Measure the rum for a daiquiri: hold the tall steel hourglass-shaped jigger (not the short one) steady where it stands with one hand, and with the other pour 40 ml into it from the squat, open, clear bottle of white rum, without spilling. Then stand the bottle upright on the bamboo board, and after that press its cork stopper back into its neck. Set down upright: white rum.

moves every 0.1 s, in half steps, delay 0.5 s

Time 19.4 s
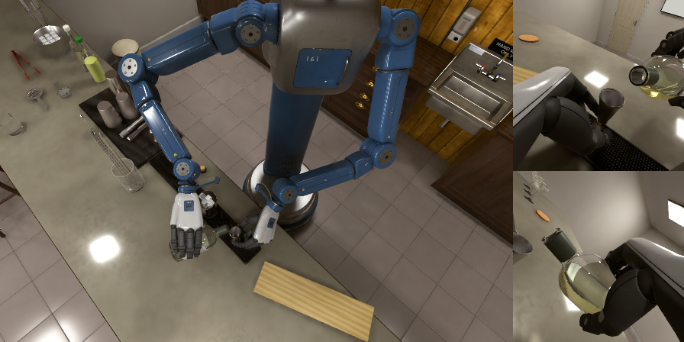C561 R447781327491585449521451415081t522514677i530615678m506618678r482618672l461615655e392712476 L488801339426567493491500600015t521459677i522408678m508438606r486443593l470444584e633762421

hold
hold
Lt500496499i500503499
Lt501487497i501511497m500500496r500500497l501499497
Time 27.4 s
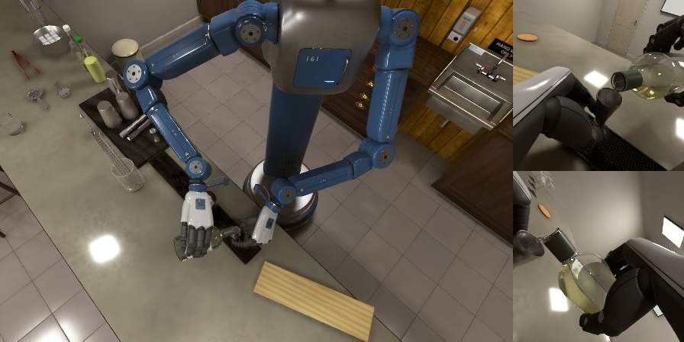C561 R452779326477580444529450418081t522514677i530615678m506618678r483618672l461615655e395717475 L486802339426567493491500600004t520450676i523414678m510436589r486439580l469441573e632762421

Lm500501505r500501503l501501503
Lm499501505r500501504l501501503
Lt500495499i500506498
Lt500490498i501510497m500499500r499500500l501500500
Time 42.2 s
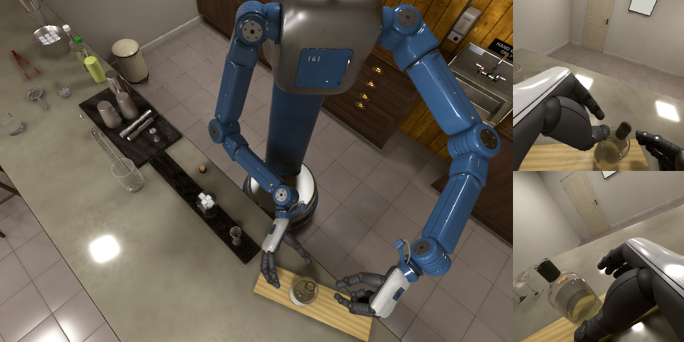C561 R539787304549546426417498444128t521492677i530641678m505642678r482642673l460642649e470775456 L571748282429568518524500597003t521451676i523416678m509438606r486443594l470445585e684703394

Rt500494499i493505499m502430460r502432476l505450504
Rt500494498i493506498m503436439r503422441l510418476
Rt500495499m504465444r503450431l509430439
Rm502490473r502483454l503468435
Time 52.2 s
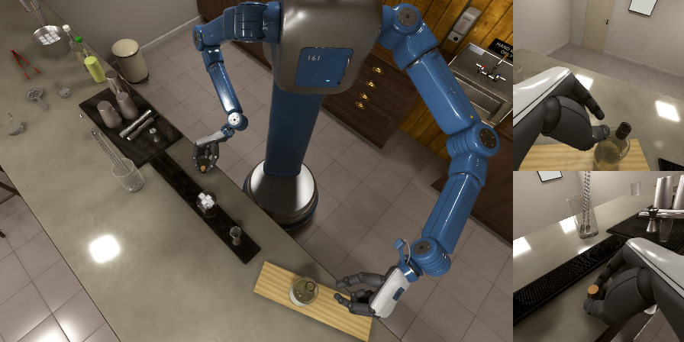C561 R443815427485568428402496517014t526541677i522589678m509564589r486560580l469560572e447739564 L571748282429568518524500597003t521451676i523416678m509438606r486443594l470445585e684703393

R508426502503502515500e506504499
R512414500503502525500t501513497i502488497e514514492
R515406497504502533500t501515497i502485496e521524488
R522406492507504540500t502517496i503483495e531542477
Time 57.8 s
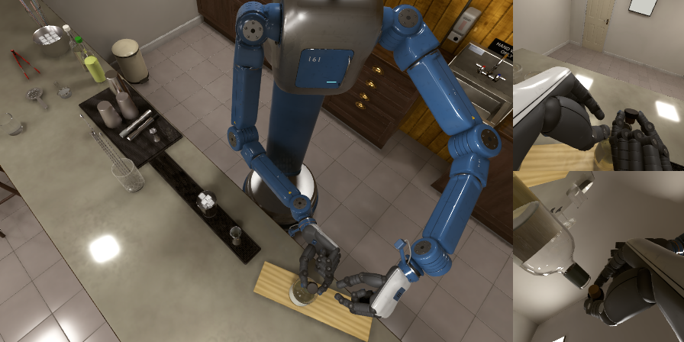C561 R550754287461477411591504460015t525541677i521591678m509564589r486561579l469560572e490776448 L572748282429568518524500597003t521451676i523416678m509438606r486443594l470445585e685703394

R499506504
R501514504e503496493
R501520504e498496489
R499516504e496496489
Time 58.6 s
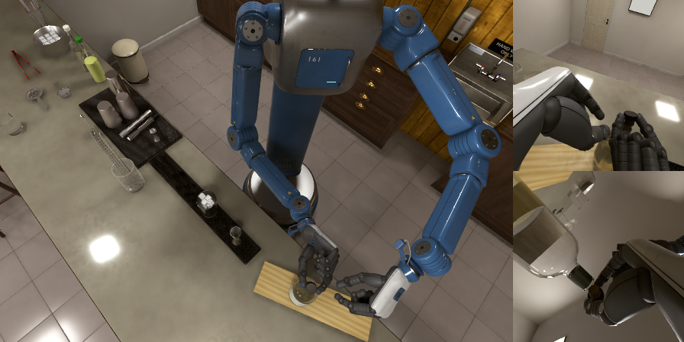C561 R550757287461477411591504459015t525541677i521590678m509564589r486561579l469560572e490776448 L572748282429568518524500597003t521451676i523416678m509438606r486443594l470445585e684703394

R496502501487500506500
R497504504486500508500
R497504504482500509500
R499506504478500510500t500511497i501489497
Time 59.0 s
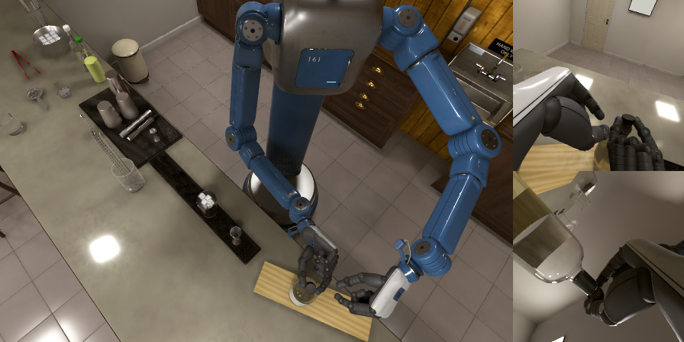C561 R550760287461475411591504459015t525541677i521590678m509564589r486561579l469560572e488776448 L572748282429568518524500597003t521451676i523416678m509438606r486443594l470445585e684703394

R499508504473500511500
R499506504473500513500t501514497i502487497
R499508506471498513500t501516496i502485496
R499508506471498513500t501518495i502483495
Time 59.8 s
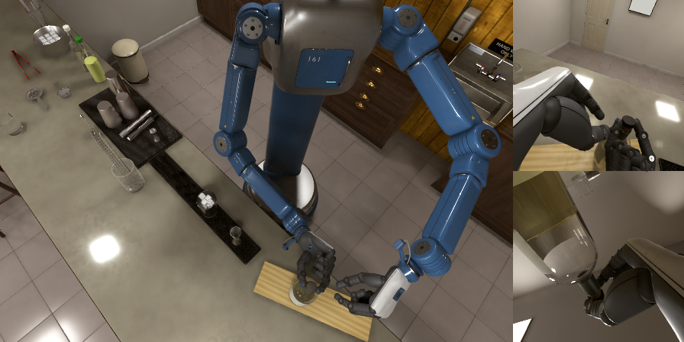C561 R550761288467446423591504458015t525541677i521590678m509564589r486561579l469560572e476768434 L572748282429568518524500597003t521451676i523416678m509438606r486443594l470445585e684703394

Ri503477493
hold
hold
hold
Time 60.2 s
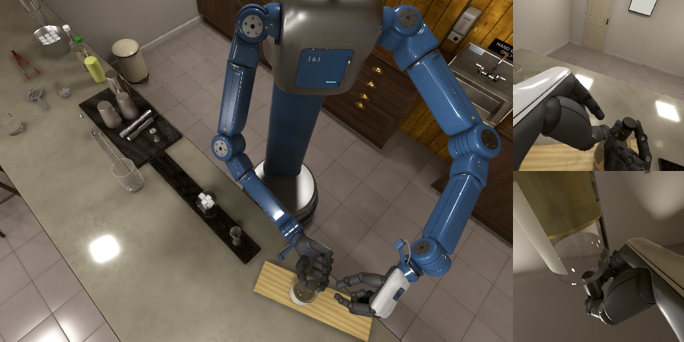C561 R550761288472432432591504458014t525542677i522590678m509564589r486561579l469560572e476764428 L572748282429568518524500597003t521451676i523416678m509438606r486443594l470445585e685703394

hold
hold
hold
hold
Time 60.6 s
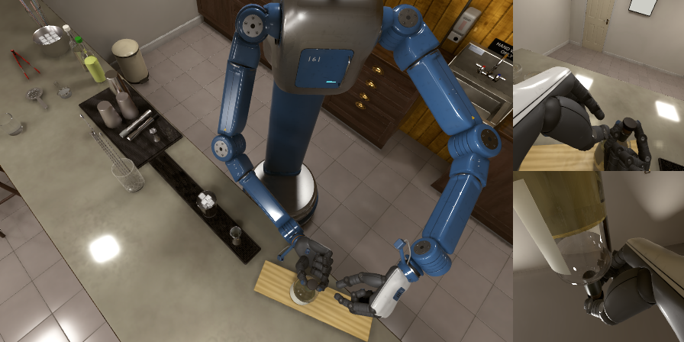C561 R550761289472431433591504458014t525542677i521590678m509564589r486561579l469560572e477764427 L572748282429568518524500597003t521451676i523416678m509438606r486443594l470445585e685703394

hold
hold
hold
hold
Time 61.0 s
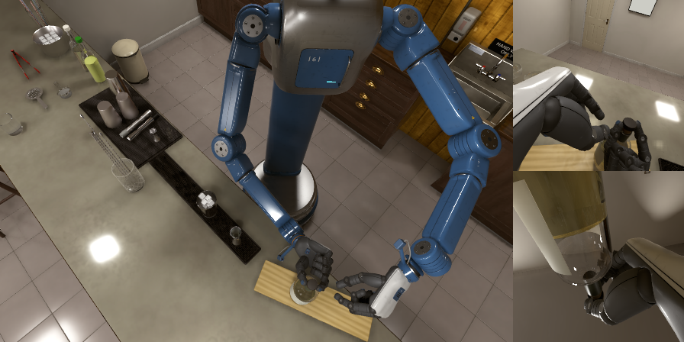C561 R551762289472431433591504458014t525542677i521590678m509564589r486561579l469560572e477764427 L572748282429568518524500597003t521451676i523416678m509438606r486443594l470445585e684703394

hold
Rt501513496i502486496 Lt500498500i500501500
Rt500505499i500495499 Lt500495500i500505500
Rt500499500i500501500
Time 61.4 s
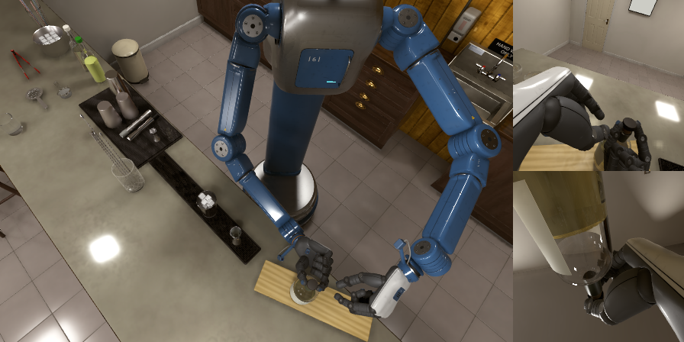C561 R551762289472431433591504458014t525542677i521590678m509564589r486561579l469560572e477764427 L572748282429568518524500597003t521451676i523416678m509438606r486443594l470445585e685703394

Lt500496500i500505500
Ri500501500 Lt500496500i501505500
Rt500499500 Lt500496500i501505500
Rt500497500i500502500 Lt500496500i501505500
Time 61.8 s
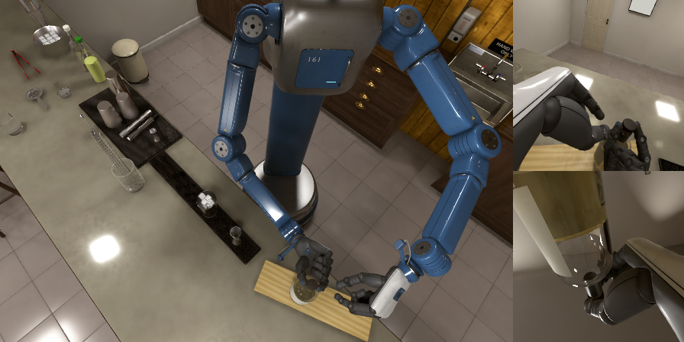C561 R551762289472432433591504458015t526541677i521590678m509564589r486561579l469560572e477764428 L572748282429568518524500597000t521449676i523417678m509438606r486443594l470445585e685703394

Rt499493500i500507500m500498504r500498503l501498503 Lt500498499i500503499
Rt497491500i500510500m500499505r500498505l500498504 Lt501488496i502513495m500500497r500500497l501500498
Rt497490500i500510500m500498511r500496507l501497508 Lt501482494i503519493m500501495r500500496l501500496
Rt497491500i500509500m499498511r500498508l500499505 Lt501489497i501506498r500500496l502499496
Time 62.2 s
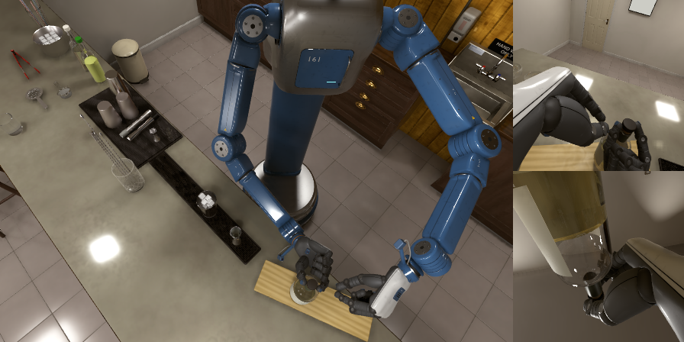C561 R551762289472432433591504458017t525540677i521593678m509564589r486561579l469560572e477764428 L572748282429568518524500597000t522444677i523423679m509438606r486443594l470445585e685703394

Rm499499510r500499506l500500505 Lt500494498i500499500m500500495r500500496l501499496
Rr500500506l501500502 Lt500496499i500496501m500500496r500499496l500499497
Rr500500503l501500502 Lm500499499r500499499l499500500
Rr500500503l501500502 Lm500500503r500500502l500501502
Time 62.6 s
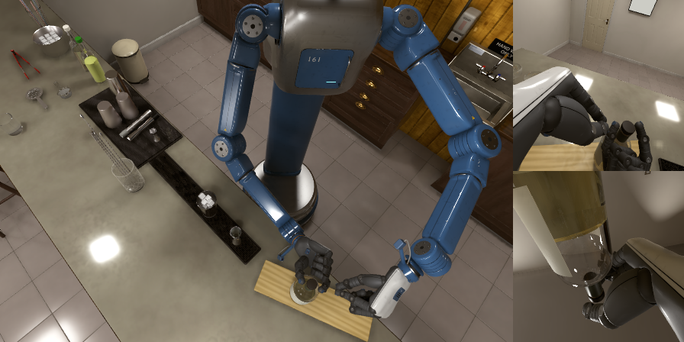C561 R551762289472432433591504458028t524532677i521601678m509563593r486559583l469558576e477764428 L572748282429568518524500597000t521445677i524429678m509438604r486443592l470445584e685703394

Rl500500502 Lt500496499m500500504r500500504l501501504
Rm500500501l500499502 Lm500500504
Lt500497499i500497501r500500503
Rl501499501 Lm500500502l500500501
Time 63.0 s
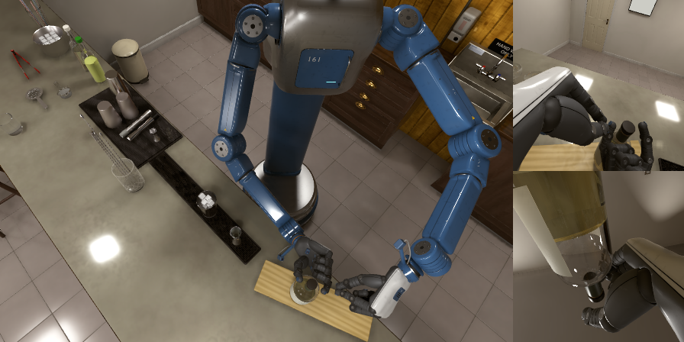C561 R551762289472432433591504458039t522525677i521608679m509561604r486557591l469557581e477764428 L572748282429568518524500597000t521446677i524429678m509439598r486442587l470443579e685703394

Li500497500l500500501
Lt500495498i500501499m500500499r500500499l500500499
Lm500500497r500500497l500499498
Lt500497499i500498500m500500498r500500498
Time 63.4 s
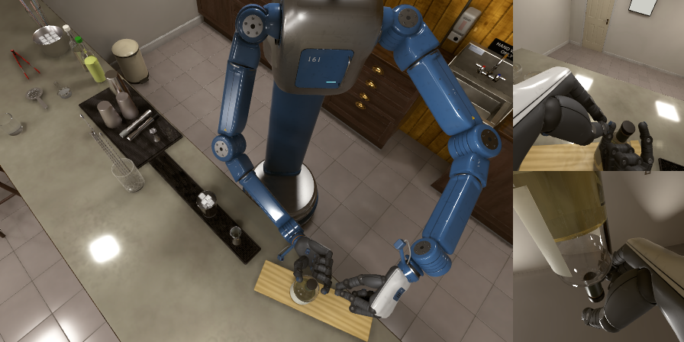C561 R551762289472432433591504458039t521525677i521608679m509561605r486557593l469556584e477764428 L572748282429568518524500597000t521445677i524428678m509438603r486442592l470444583e685703394

Lt500496499l501500500
Ll501500500
hold
hold
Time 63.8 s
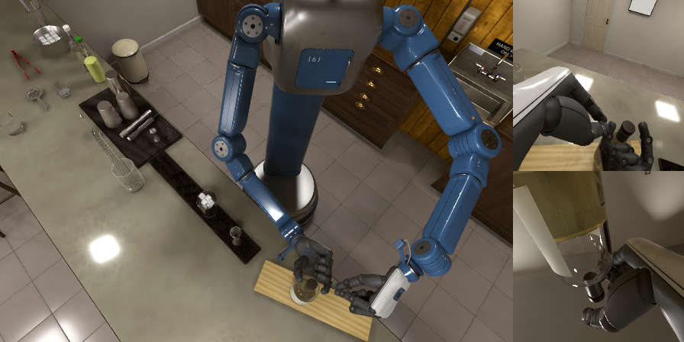C561 R551762289472432433591504458039t521525677i521608679m509561605r486557594l470556584e477764428 L572748282429568518524500597000t521445677i525429678m509438602r486442591l470444582e685703394

hold
Lt500496498i500497500
hold
hold
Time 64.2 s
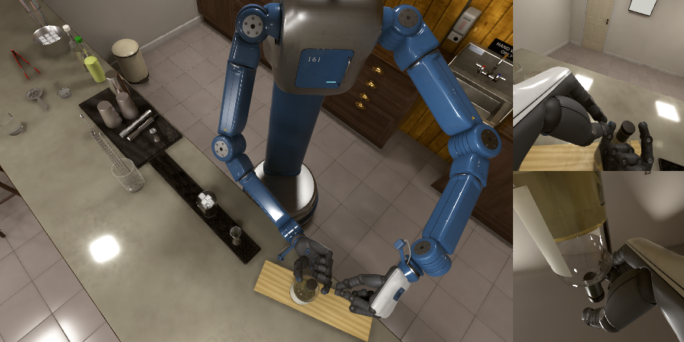C561 R551762289472432433591504458039t521525677i521608679m509561605r486557594l470556584e477764428 L572748282429568518524500597000t521446677i525429678m509439602r486442590l470444582e685703394

Lt500495499i500498500m500500499r500500499l500500499
Li500498500m500499497r500499497l500500498
Ll500500497
Lt500496498i500497500m500500498
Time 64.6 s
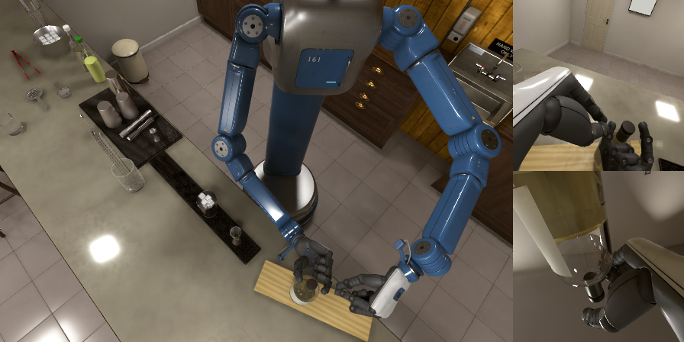C561 R551762289472432433591504458039t521525677i521608679m509561605r486557594l470556584e477764428 L572748282429568518524500597000t521446677i525429678m509439602r486442590l470444582e685703394

Li500496500l501500500
hold
Li500497500l501500500
Lm500500499r499500499
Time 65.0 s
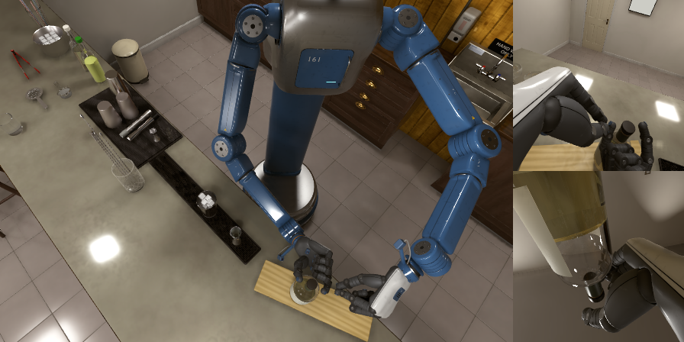C561 R551762289472432433591504458039t521525677i521608679m509561605r486557594l470556584e477764428 L572748282429568518524500597000t521446677i525429678m509438599r486442588l470444580e685703394

Ll500499499
hold
Lr500500499
Lm500500499
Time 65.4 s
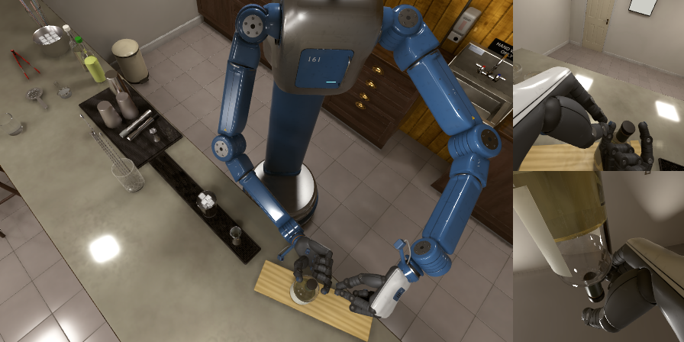C561 R551762289472432433591504458039t521525677i521608679m509561605r486557594l470556584e477764428 L572748282429568518524500597000t521446676i525429678m509438598r486442588l470444579e685703394

Li500496500
Li500496500
Li500496500
hold
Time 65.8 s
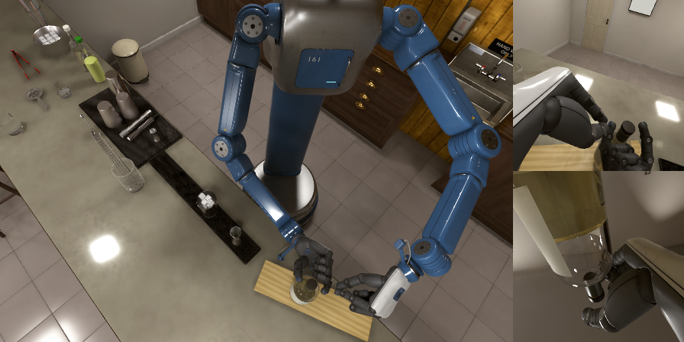C561 R551762289472432433591504458039t521525677i521608679m509561605r486557594l470556584e477764428 L572748282429568518524500597000t521446676i526429678m509438598r486442587l469443578e685703394

hold
hold
hold
hold
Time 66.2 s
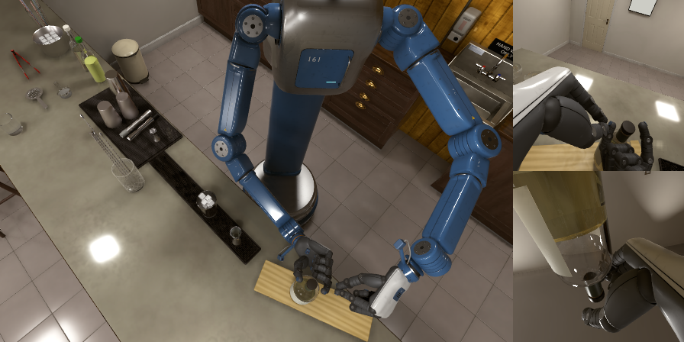C561 R551762289472432433591504458039t521525677i521608679m509561605r486557594l470556584e477764428 L572748282429568518524500597000t521446676i526429678m509438597r486442586l469443578e685703394

Lt500496498
hold
Lt500497499
hold
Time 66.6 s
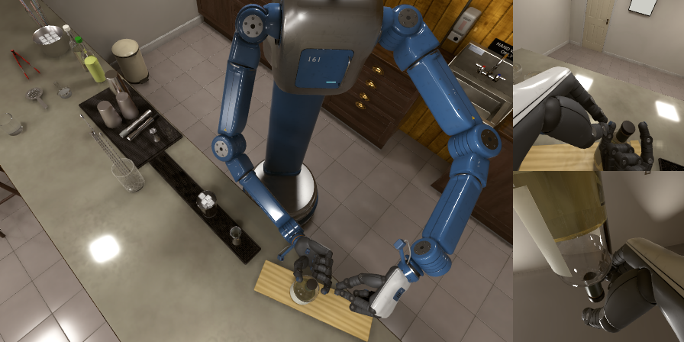C561 R551762289472432433591504458039t521525677i521608679m509561605r486557594l470556584e477764428 L572748282429568518524500597000t521446676i526429678m509438597r486442586l469443578e685703394

Li500496500
R500496508 Li500495500
R504492519 Li500495501
R510488532 L495496503i500496500
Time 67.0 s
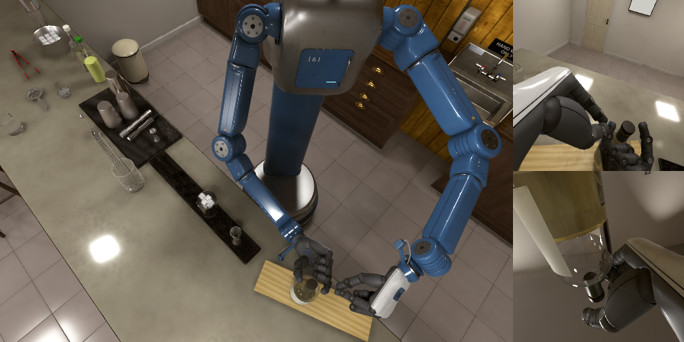C561 R551762289472432433591504458039t521525677i521608679m509561605r486557594l470556584e477764428 L572748282429568518524500597000t521446675i526429678m509438597r486442586l469443578e685703394

R517482548 L489494506499500496500
R525478562 L480492508498500491500i499496500
R528472575e505526548 L463488513495500485500
R531464581498502500500e508528553 L448484516494500478500
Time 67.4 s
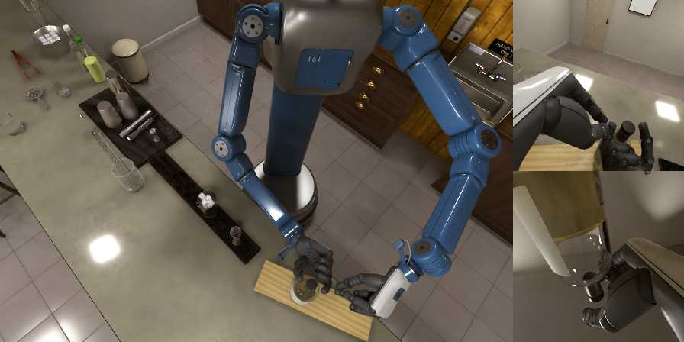C561 R551762290472432433591505458039t521525677i521608679m509561605r486557594l470556584e476764429 L572748282429568518524500597000t521447676i526429678m509438597r486442586l469443578e685703394

R530460579 L440482517492500476500
R525462570 L442482515492500476500
R519472550 L455488514496500481500
R514482533 L470490508496498487500
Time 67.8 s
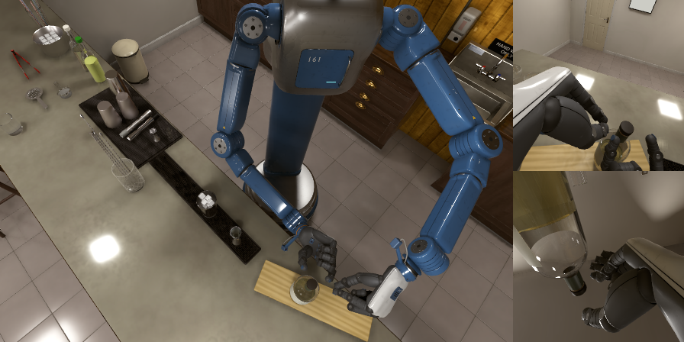C561 R556759299472432432591505458039t521525677i521608679m509561605r486557594l470556584e475767434 L569748282431571517524500597000t521447676i526429678m509438597r486442586l469443578e684702393

R507490516498500500500 L487496504497500493500
R503494507 Li500495501
Li500495501
Li500495501
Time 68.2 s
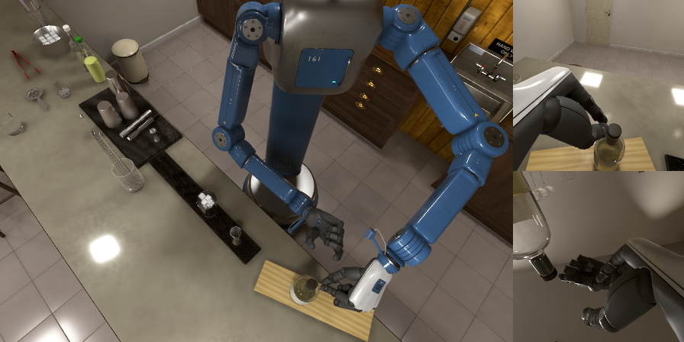C561 R562751314472432432590505457039t521525677i521608679m509561605r486557594l470555584e475773446 L559745285443581514525501597000t521447676i525429678m509438597r486442586l469443578e680693387

Li500496501
L497496506i500496500
R499498504 Li500496500
R501498504
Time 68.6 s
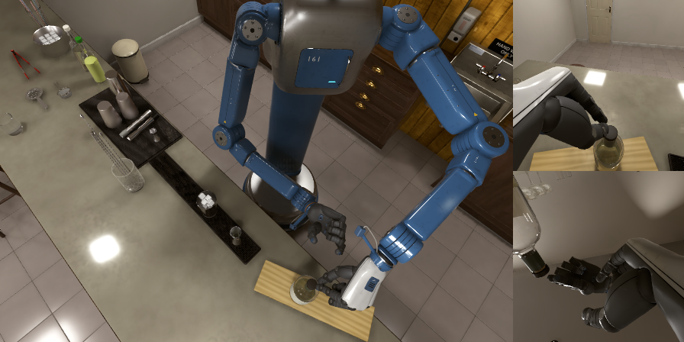C561 R563750317471432433590504457039t521525677i521608679m509561605r486557594l470556584e475774449 L556745285447584513524501597000t521447676i525429678m509438597r486442586l469443578e677690385

hold
hold
R499498504
R499498504
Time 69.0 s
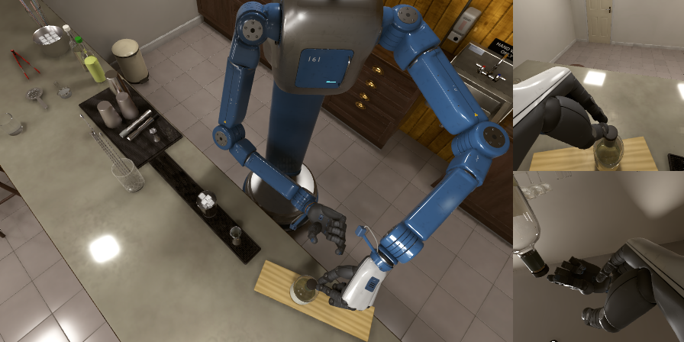C561 R563750317472431433590504457039t521525677i521608679m509561605r486557594l470555584e475774449 L556745285447584513524501597000t521446676i526429678m509438597r486442586l469443578e677690385

L495500505
L490504508
L484512511
L479520512
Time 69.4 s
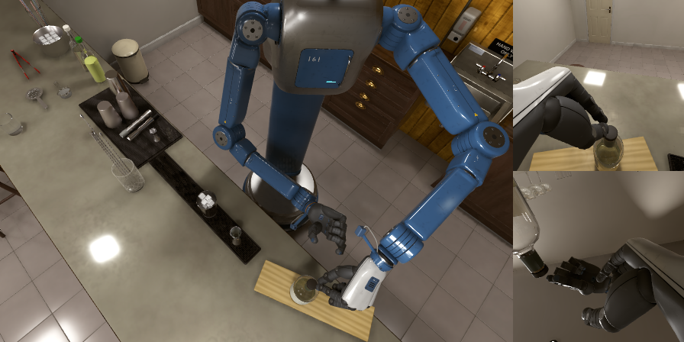C561 R564750317472431433590504457039t521525677i521608679m509561605r486557594l470556584e476774449 L556745285447584513524501597000t521446676i526429678m509438597r486442586l469443578e677690385

L479524512
L486524510
L493520505
L497518504
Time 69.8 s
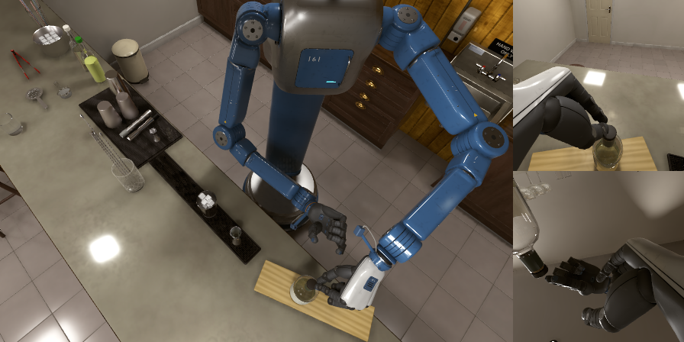C561 R564750317472431433590504457039t521525677i521608679m509561605r486557594l470556584e476774449 L555746286447584513524501597000t521446676i526429678m509438597r486442586l469443578e676691385

L499518504
L499526506t500488496i501504497m500500501
L497530504t500477491i503515492m500499499r500499499l501500499
L495530503t500473488i504523487m500499497r500499497l500499497
